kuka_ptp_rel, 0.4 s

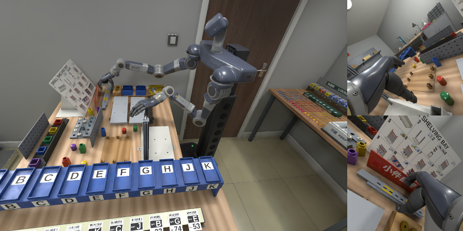R joints 32 64 -43 46 38 -59 -1, 720 -361 905, 7 -3 -100, 100 -4 7, 67, tips 15 6 124, 24 87 125, 6 88 125, -10 40 66, -21 39 60. L joints -74 22 45 109 -64 -68 36, 519 109 968, 49 26 -83, -77 -31 -55, 96, tips 15 12 123, 21 -106 124, 4 -106 125, -13 -107 122, -28 -104 102. Torso joints 561. Base. Camera 588 925 1610, -27 -75 -61, -96 27 10

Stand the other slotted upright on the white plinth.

R: PTP_REL {A1 -1.98, A2 0.87, A3 1.20, A4 -7.10, A5 0.94, A6 3.25, A7 -0.97}
R: GRIP(66.4)
